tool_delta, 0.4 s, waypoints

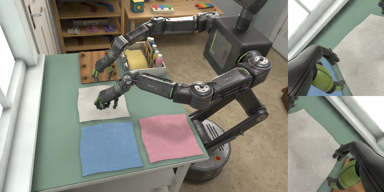R -164 810 940, -2 100 0, -91 -1 -41, 49, tips 15 14 124, 23 79 126, 6 79 125, -10 40 66, -22 39 60. L -119 807 734, -2 100 -1, 100 2 7, 49, tips 15 -15 125, 24 -79 125, 7 -79 126, -10 -41 66, -21 -39 60. Base. Camera 1682, 5 70 71, 100 -7 0

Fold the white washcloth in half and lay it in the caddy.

R499514554499500500500t500500500i500500500m500500500l500500500 L497487555501500500500t500499500i500501500m500500500r500500500l501500500 B500500500
